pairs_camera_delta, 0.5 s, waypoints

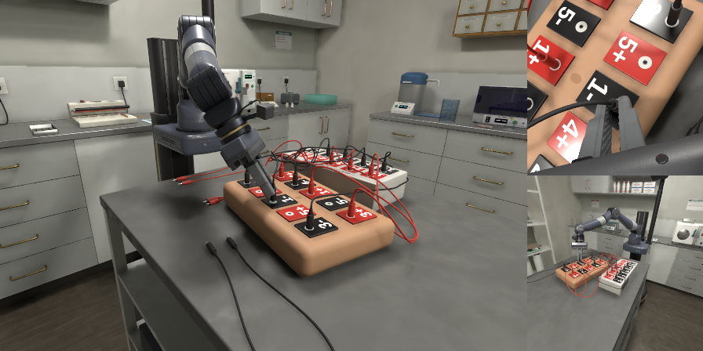R 11 27 602, 51 85 17, -22 32 -92, 11. Base. Camera 1170, 2 -94 -34

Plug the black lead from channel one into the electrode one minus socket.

position x=+0 y=+6 z=+2 rotation rx=+0.3 ry=-0.1 rz=+0.4 grip=-10 | base forward=+0 left=+0 turn_left=+0.0
